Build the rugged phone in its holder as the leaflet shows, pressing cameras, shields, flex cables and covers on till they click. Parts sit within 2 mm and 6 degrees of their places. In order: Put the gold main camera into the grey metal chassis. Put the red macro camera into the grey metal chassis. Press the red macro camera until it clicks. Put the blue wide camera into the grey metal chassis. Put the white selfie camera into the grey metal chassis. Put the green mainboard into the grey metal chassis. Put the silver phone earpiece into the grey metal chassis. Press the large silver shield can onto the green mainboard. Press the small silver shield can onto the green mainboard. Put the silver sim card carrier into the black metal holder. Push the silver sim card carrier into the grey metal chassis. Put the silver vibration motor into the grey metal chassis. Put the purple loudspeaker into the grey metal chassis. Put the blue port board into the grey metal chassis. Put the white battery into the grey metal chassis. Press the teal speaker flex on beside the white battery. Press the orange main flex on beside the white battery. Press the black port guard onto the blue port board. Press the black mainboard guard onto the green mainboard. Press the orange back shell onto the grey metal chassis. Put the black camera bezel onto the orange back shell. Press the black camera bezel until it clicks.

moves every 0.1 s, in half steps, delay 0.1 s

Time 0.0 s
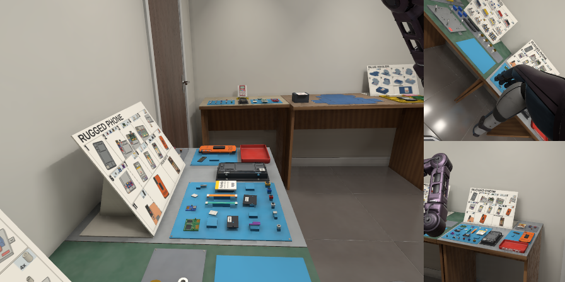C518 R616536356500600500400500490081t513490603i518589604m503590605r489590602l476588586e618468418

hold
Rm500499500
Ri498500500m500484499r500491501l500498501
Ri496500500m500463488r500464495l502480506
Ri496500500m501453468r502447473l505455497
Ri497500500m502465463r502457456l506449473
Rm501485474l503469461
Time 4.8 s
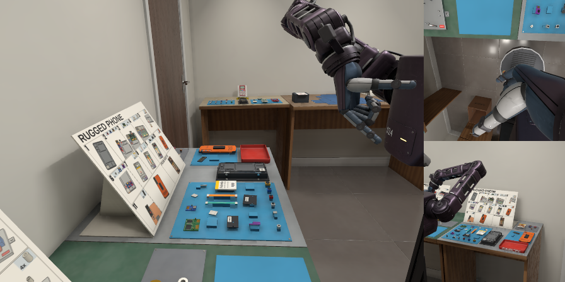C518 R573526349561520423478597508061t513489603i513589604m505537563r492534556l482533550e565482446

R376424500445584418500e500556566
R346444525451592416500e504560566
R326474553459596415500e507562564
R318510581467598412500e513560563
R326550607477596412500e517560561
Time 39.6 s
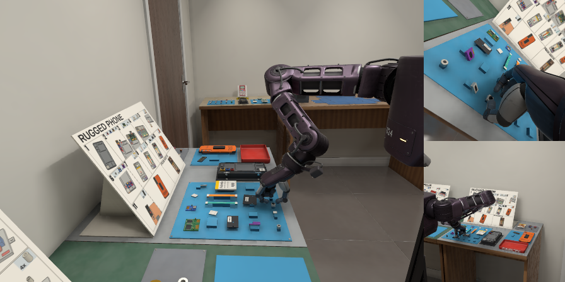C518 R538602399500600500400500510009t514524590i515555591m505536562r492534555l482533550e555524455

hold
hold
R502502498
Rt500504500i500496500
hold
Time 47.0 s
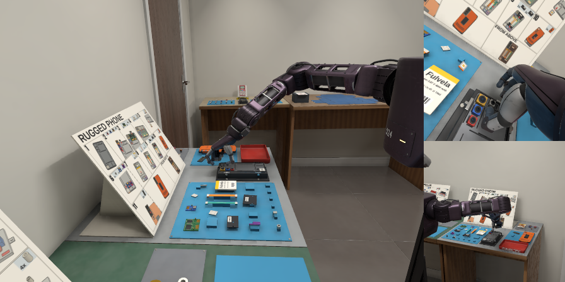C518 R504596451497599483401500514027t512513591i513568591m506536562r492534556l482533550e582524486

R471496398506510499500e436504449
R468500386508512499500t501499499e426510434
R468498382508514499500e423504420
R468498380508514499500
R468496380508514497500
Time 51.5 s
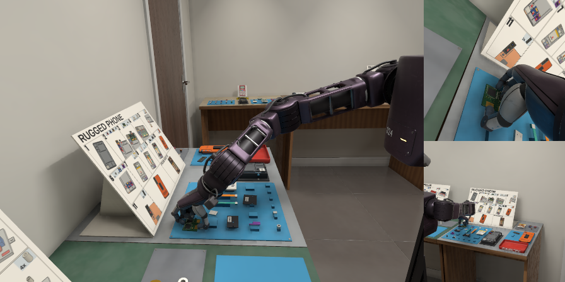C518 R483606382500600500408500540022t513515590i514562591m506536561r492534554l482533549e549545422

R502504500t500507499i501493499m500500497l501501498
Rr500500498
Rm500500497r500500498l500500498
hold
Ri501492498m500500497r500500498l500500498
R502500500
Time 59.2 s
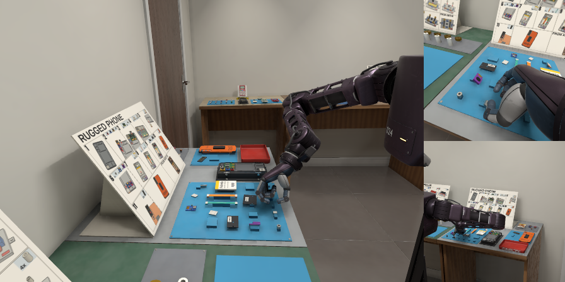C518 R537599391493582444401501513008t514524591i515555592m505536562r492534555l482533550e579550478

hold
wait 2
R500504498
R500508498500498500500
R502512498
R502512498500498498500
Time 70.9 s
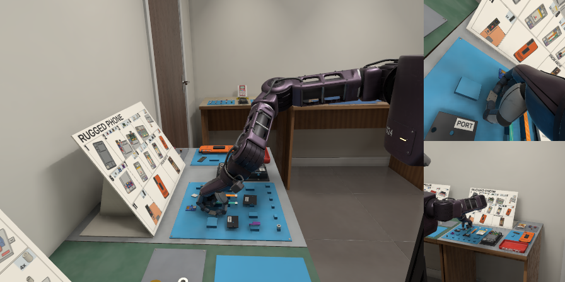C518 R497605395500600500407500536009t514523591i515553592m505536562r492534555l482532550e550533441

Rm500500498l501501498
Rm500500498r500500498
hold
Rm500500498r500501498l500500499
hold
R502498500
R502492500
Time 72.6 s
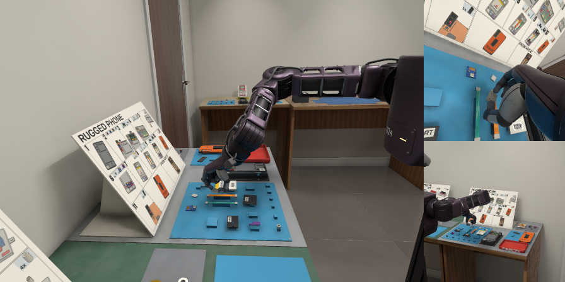C518 R500594407500600500420500560008t514523591i515553592m505536558r492535551l482534547e551525448

R511498541500528500500
R511498541500528500500e496422474
R509498539502530500500e496424470
R507494538502530500500e498450480
R511498537500528498500e502480498
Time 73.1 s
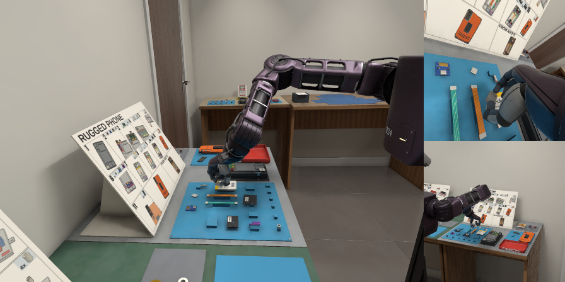C518 R502594418499600500436500577008t514523591i515552592m505536558r492535551l482534547e552515446

R511500539500528498500e502484500
R511500539502528500500e504484502
R511500537502528500500e504486502
R509498537500528500500e504486504
R509496539500528500500
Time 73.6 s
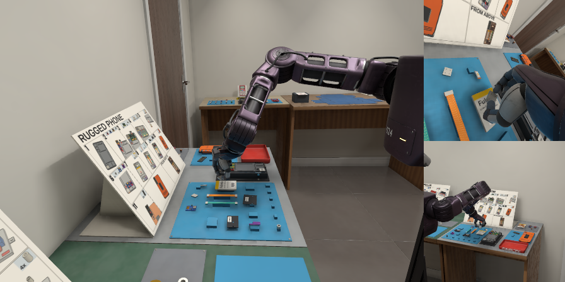C518 R505595427500600500456500590008t514523591i515552592m505536558r492535551l482534547e552511447

R511498539500528500500
R511500541502528500500
R511500541502528498500e505498510
R512498543502528498500e504488504
R512498545500528500500e505490508
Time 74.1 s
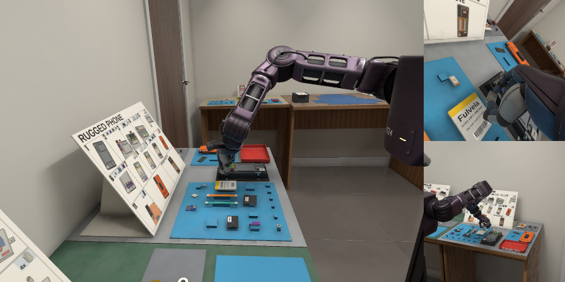C518 R507595437500600500478500598008t514523591i515552592m505536558r492535551l482534547e554511450

R512498549500528502500
R512500553500528500500
R515502557502528500500
R512508549502522500500
R511512539502516500500
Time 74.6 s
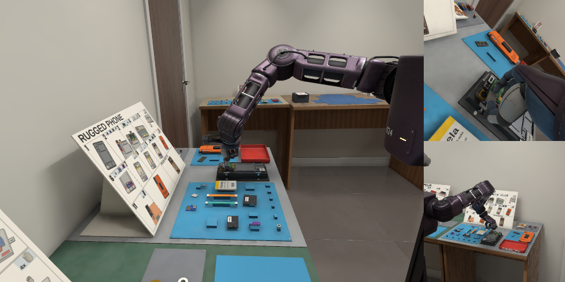C518 R510595450500600500501500600008t514523591i515552592m505536558r492535551l482534547e556510454

R508510519500508500500
hold
R500500498
R500500498
hold
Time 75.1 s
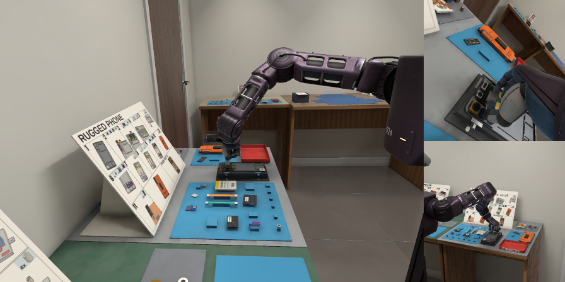C518 R511597455500600500509500600008t514523591i515552592m505536558r492535551l482534547e557512457

hold
R502498498
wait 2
R504500498501504510500
R504502498502506518500
R504502498502504518500
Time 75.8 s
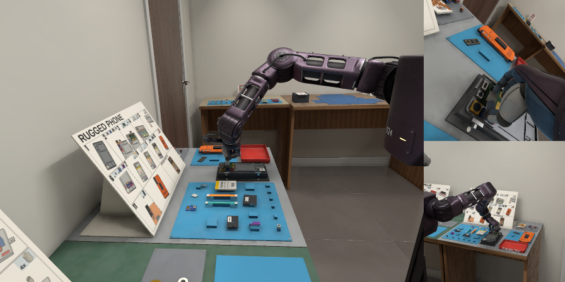C518 R511597455497600500510500599008t514523591i515552592m505536558r492535551l482534547e557512457

hold
R502502498
hold
Rt500501500i500499500
Rt500499500i500501500
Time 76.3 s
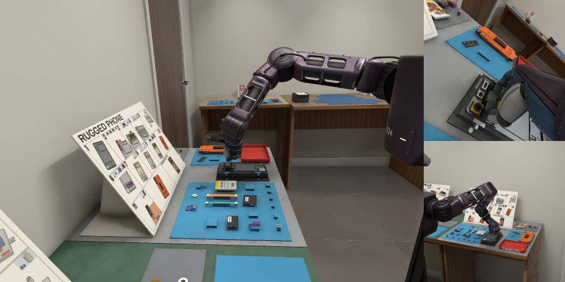C518 R511598455491600501511500599008t514523591i515553592m505536558r492535551l482534547e557512458

Rt500496500i500503500
Rt499495501i499505500
Rt500498500i499505500m500500502r500500502l500500501
Ri500503499m500500503
Rt500501499m500500503l500499502
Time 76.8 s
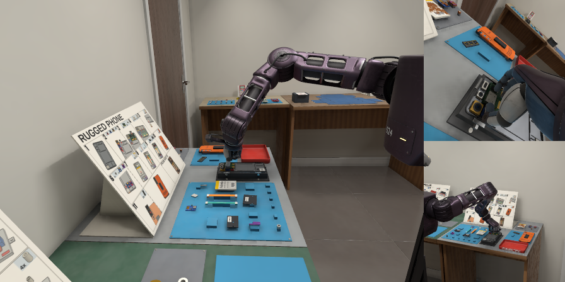C518 R511598455491600501511500599015t514520591i514558592m505536559r492535552l482534547e557512458

Rm500500502r500500502l500499502
hold
Rm500500501
Rr500499501
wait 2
R502496498
R502494498e500492496
R502492498
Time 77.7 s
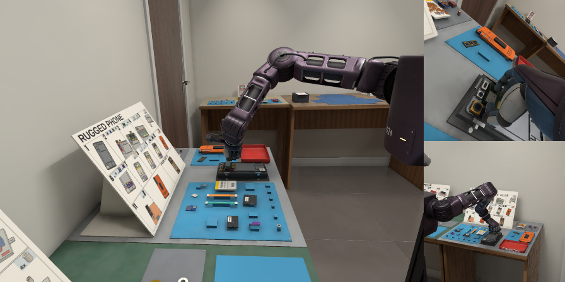C518 R511597455491600501511500599014t514520591i514558592m505536562r492534555l482533550e557512458

R502494496500500498500
R499496490499500494500
R498498480499498490500
R498498474499496488500
R500500474499496488500
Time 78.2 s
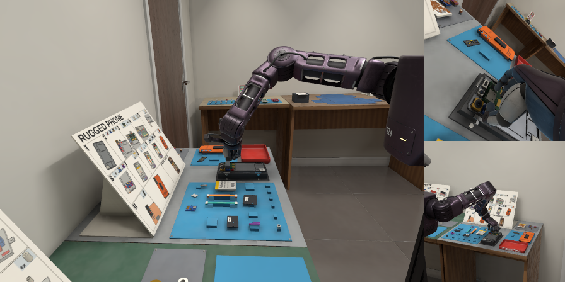C518 R511597453495600500510500599014t514520591i514558592m505536562r492534555l482533550e557511456

R501502484499498492500
R501504492
R502506498
R502508498
R502508498
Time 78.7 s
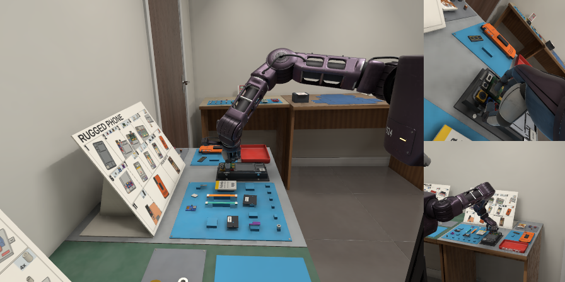C518 R511598451500600500509500600014t514520591i514558591m505536562r492534555l482533550e555512454

R500506498
hold
Ri499500501
R502498498
R502492498
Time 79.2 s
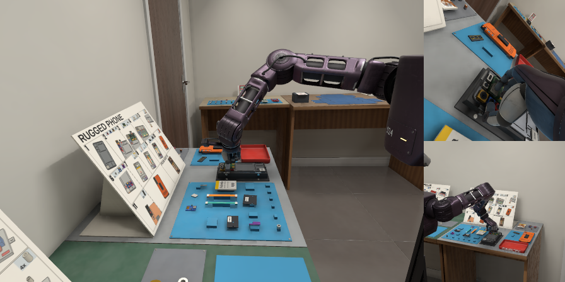C518 R511598451500600500509500600014t514520590i514558591m505536562r492534555l482533550e555513454

R502492498
hold
R502496498
hold
hold
R495490490500496500500
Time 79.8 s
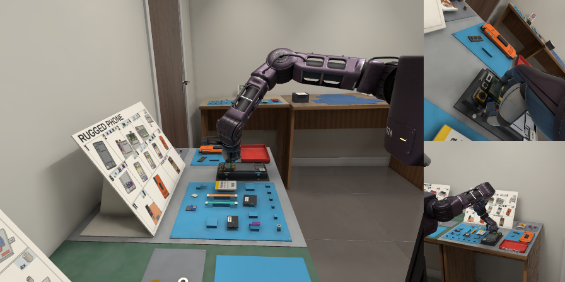C518 R511597451500600500509500600014t514520590i514558592m505536562r492534555l482533550e555512454

R486482481500490500500
R473482466500480500500
R464490453500468500500
R459496447500460500500e487496465
R462498451500458502500
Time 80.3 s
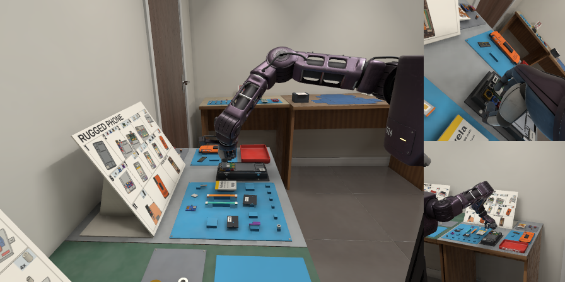C518 R506595445500600500497500600014t514520590i514558592m505536562r492534555l482533550e554512451

R464498455502458502500
R466500457500458502500e493518493
R466500457500458500500e496520496
R469498460500458500500e498520504
R468498458500456502500e496520500
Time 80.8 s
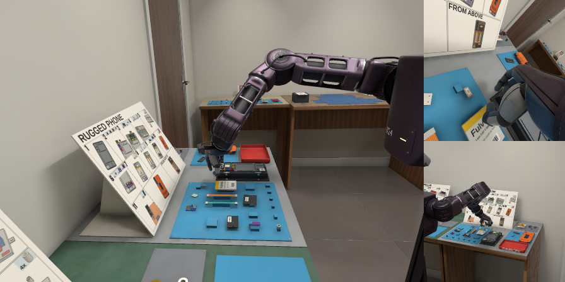C518 R497595435500600500463500593014t514520590i514558592m505536562r492534555l482533550e552513446

R468498458500458502500e498516500
R466502457500458502500e498522498
R464502455500458502500e498526498
R464514455500458502500e496540496
R466522457500460500500e496548494
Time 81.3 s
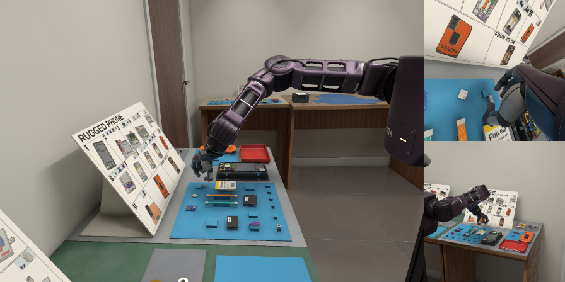C518 R488595425500600500433500574014t514520590i514558592m505536562r492534555l482533550e551518445

R475536466500468500500
R486540481500478502500e502556504
R497530492e505546510
Re503530508
R500500498
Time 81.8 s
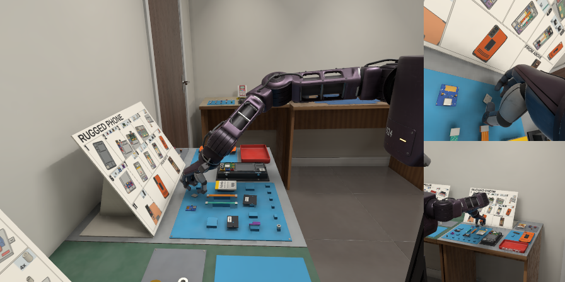C518 R483603419500600501417499556014t514520590i514558592m505536562r492534555l482533550e551530445

R502500498500500500500
hold
hold
hold
R500502498
R500506498
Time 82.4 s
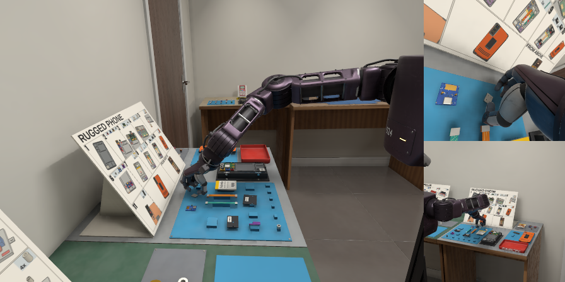C518 R483603419499600500417499556014t514520590i514558592m505536562r492534555l482533550e551531445

R502510498
R502510498500498500500
R502508498
hold
R502502498
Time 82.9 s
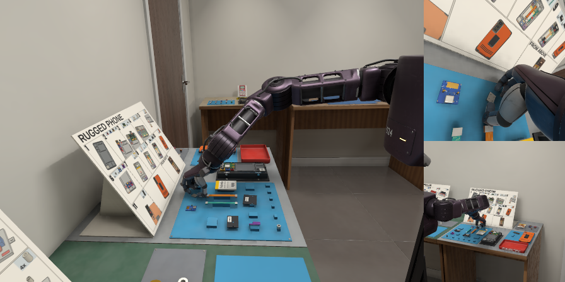C518 R483605419500600500417499556014t514520590i514558592m505536562r492534555l482533550e551533445

hold
Rt501505500i501495500
hold
Ri501495500
Rt500502500i500495500
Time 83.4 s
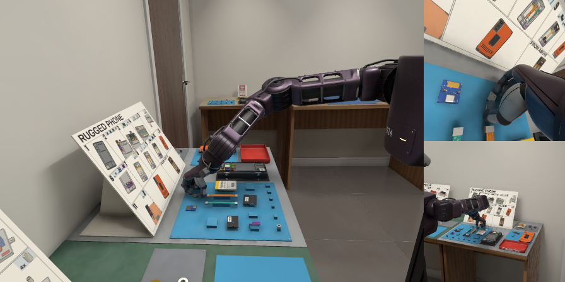C518 R483606419499600500417499556008t514524591i515554592m505536562r492534555l482533550e551533445

Ri500495500
Rt500497500i501495500
Rt500499499i500498499
Rt500501499m500500499r499500498l500501499
Rt500503499i500498498m500500498l500501498
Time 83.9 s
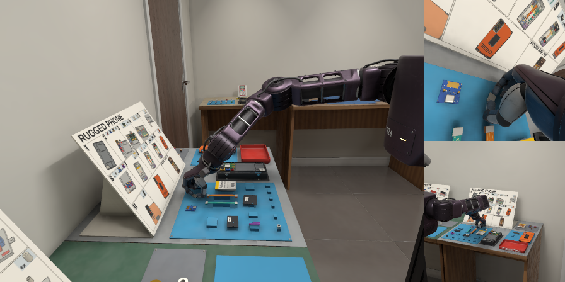C518 R483605419499600500417499556007t514523590i515549592m505536562r492534555l482533549e551533445

Rr500500498
Rm500500498r500501498
Rm500500498l501500499
hold
hold
R502496498
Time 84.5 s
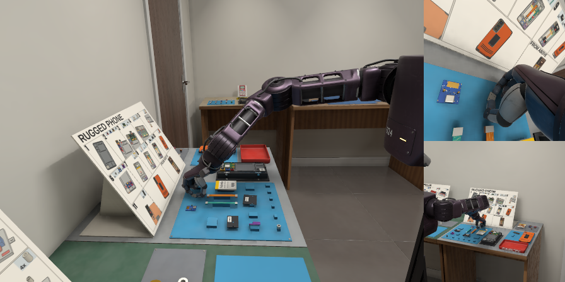C518 R483605419500600500417499556006t514525591i515550592m505536559r492534552l482534547e551533445

R502490500
R502476500
R504464502500496500500
R511452513500492500500
R523450532500488500500
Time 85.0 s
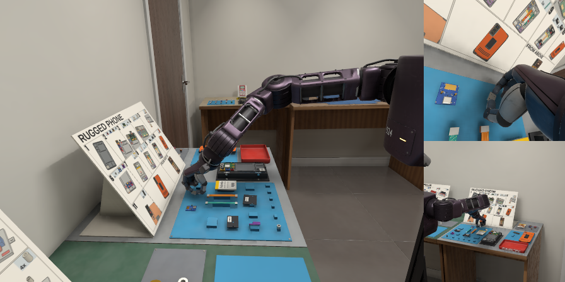C518 R483602419499600500416499555006t514525591i515550592m505536558r492534552l482534547e551531446

R537462555500482500500
R546478570500476500500
R551490576500472500500
R550496574500472498500e559480585
R550498572500472498500e560480575
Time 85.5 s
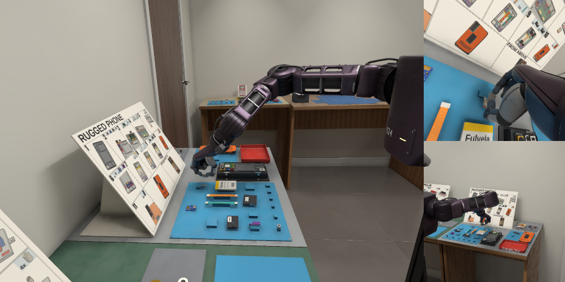C518 R491594432499600500409499541006t514525591i515550592m505536558r492534552l482534547e560524465

R550500572500474498500e564482571
R550500574500474500500
R548498574500474500500
R548500570500476500500
R543502563500482498500
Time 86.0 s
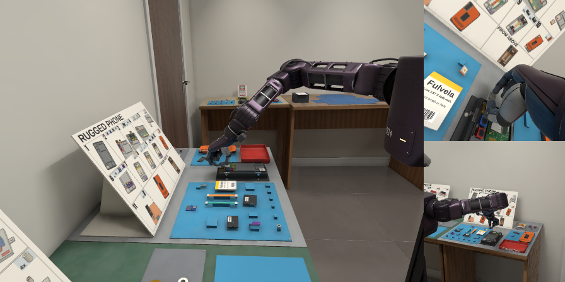C518 R503594450499600500402499519006t514525591i515550592m505536558r492534552l482534547e576521481

R534508549500488498500e553514536
R525514534500492500500e536518523
R514512519500496500500
hold
hold
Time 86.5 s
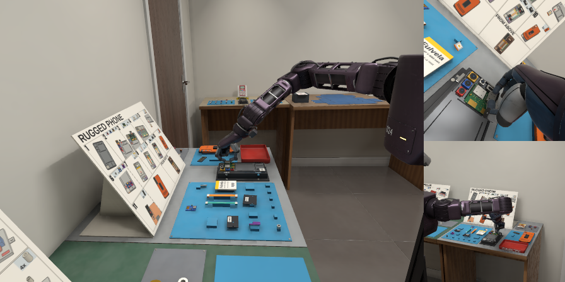C518 R511597461500600500400500509006t514525591i515550592m505536558r492534552l482534547e587523489

hold
hold
R500502498500504500500
R498504498500508500500
R498504498500508500500
R500504498
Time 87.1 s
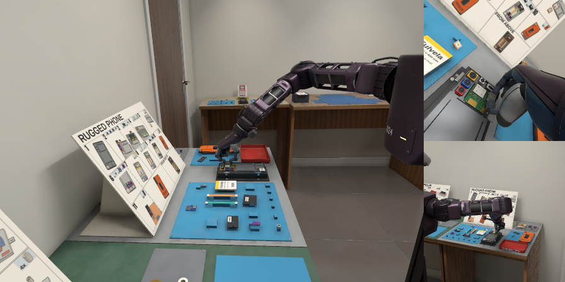C518 R511597461500600500401500511006t514525591i515550592m505536558r492534552l482534547e587523489

R502504498
R502504498i500498499
Rt500501500i500499500
Rt500499500i500501500
Rt500496500i500503500
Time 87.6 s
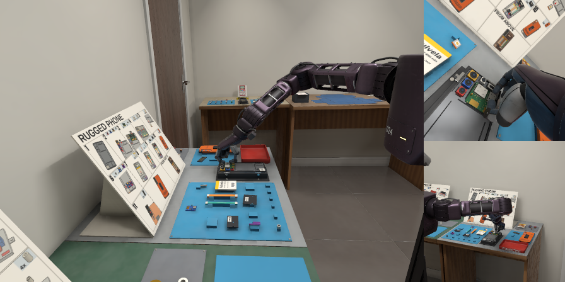C518 R511598461500600500401500513006t514525591i515550592m505536558r492534552l482534547e587524489

Rt500495500i500504500
Rt500499500i499505500m500500502r500500501l500500501
Rm500500503r500500502
Rl500499502
Rr500500502l500500501
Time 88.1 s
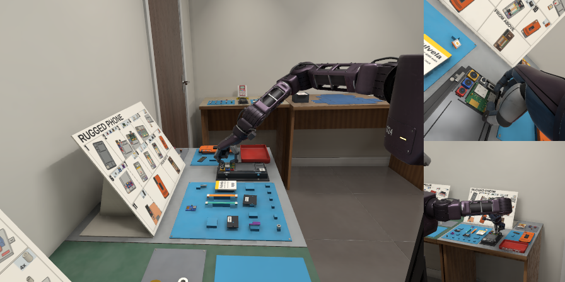C518 R511598461500600500401500513011t514522591i514555592m505536560r492534553l482534548e587524489

Rl500500501
Rl500500501
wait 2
R502494498
R502488498
Rm500500501
R502492498
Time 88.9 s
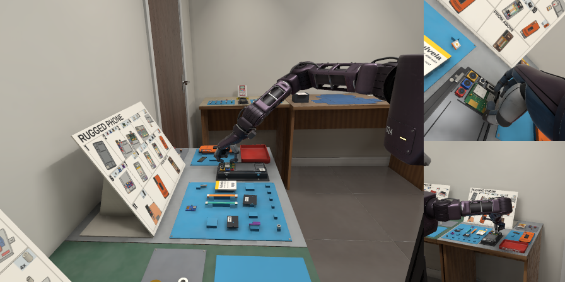C518 R511597461500600499401500513011t514522591i514556592m505536561r492534555l482533550e587524489

R510498497500498500500
R518498497500496500500
R524500496500494500500
R524500496502494500500
R516502497
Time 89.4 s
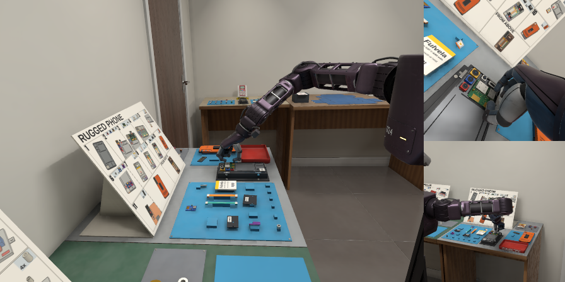C518 R514597461500600500401500510011t514522591i514556592m505536562r492534555l482533550e589523490

R508504497500498500500
R502506498
R500508500
R500508498
R500506498
